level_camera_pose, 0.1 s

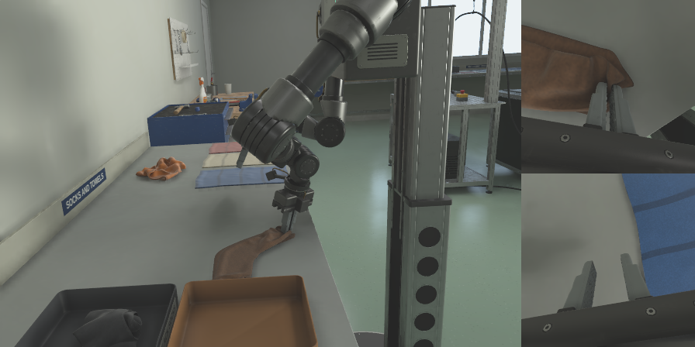R -99 396 1560, -42 91 -1, -4 0 100, 32. L 48 484 1135, -22 96 16, 75 6 65, 6. Base. Camera 1321, -1 27 96, 100 5 0
R475599640458591499496500600032 L512621534478596516575506565006 B500500500

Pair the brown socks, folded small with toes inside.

L511621533478596516575506565008
